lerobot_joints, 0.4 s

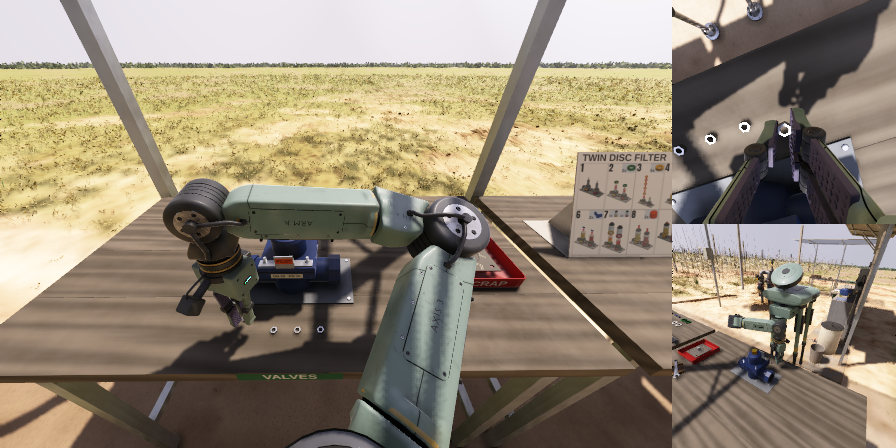R joints 36 105 -67 129 -64 97 -61, 506 181 57, 0 0 -100, 36 93 0, 12. Torso joints 558. Base. Camera 244 -1 465, 81 -1 -58, -1 -100 0
{"j1.pos": 36.0, "j2.pos": 105.0, "j3.pos": -67.4, "j4.pos": 129.3, "j5.pos": -64.1, "j6.pos": 96.9, "j7.pos": -60.9, "grip.pos": 10, "t1.pos": 558.3, "forward.pos": 0.0, "left.pos": 0.0, "turn_left.pos": 0.0}

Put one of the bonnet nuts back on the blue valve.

{"j1.pos": 30.7, "j2.pos": 107.0, "j3.pos": -61.0, "j4.pos": 114.4, "j5.pos": -61.7, "j6.pos": 107.6, "j7.pos": -113.3, "grip.pos": 6, "t1.pos": 558.3, "forward.pos": -0.1, "left.pos": 0.1, "turn_left.pos": 0.0}
